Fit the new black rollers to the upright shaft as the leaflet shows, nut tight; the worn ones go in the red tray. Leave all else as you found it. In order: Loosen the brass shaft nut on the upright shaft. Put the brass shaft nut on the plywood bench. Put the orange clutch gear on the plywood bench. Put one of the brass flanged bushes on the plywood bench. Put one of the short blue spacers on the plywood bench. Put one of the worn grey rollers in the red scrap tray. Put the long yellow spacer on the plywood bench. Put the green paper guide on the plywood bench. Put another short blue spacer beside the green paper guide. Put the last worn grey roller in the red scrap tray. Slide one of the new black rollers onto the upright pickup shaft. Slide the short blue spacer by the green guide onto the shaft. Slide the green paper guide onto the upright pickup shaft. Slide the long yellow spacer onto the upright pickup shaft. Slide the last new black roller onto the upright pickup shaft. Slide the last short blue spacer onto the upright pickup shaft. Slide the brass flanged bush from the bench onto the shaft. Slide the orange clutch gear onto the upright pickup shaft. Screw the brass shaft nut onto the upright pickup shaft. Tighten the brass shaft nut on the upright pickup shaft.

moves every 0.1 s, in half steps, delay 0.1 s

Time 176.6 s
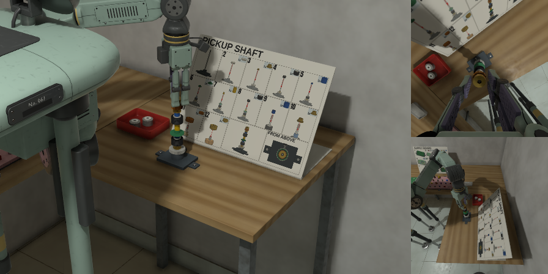C529 R484694650500600500553500415034e395650650

R500500500500394500500e498500500
R500500500500396500500e500500500
R500500500500396500500e500502500
R500500500500394500500e500502500
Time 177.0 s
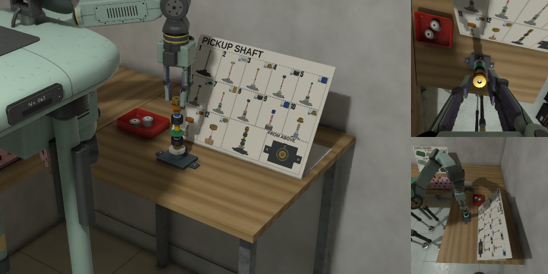C529 R484694650500600500598500478034e395650650

R500498500500394500500e500502502
R500498500500394500500e500500502
R500500500500396500500e498492496
R500500500500394500500e498498498
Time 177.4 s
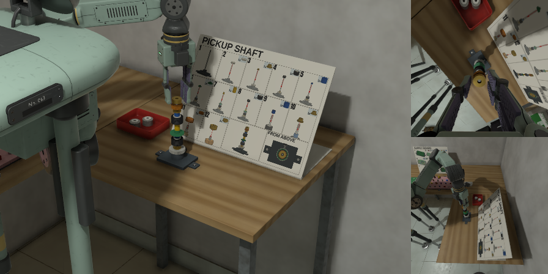C529 R484694650500600500578500562034e395650650

R500500500500400498500e497490492
R500500500500438498500
R500500500500478500500
hold
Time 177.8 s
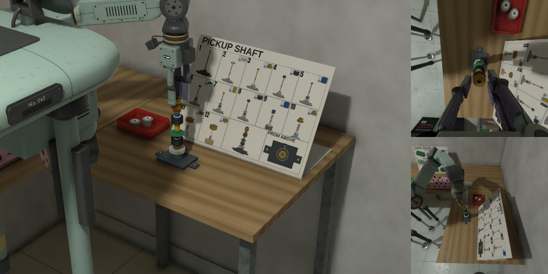C529 R484694650500600501549499587034e394648649

R500500500498500500466
R500500500
hold
hold
